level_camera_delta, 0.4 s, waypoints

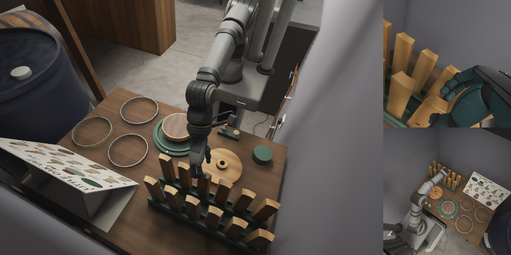R 47 536 283, 29 96 1, -44 15 -88, 31, tips 13 18 104, 20 62 105, 5 62 105. Base. Camera 1557, 1 78 63, 100 -2 0

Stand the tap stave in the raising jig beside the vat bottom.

R500535491497496500499t500501500i500499500m500499500 B500500500
